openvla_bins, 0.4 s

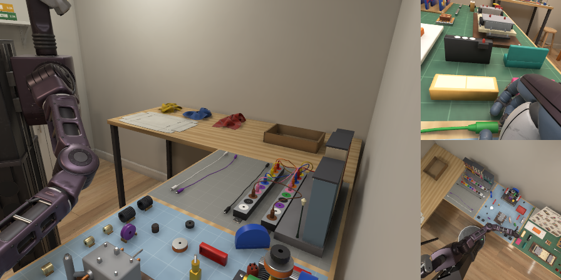R -402 391 317, 25 96 -9, -84 17 -51, 11, tips 14 23 90, 15 56 92, 5 37 62, -8 34 55, -18 32 50. Base. Camera 490, 3 -94 -35

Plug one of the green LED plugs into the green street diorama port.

128 132 130 129 127 129 35 128 128 128 128 128 128 128 128 128 128 128 128 128 128 128 128 128 128
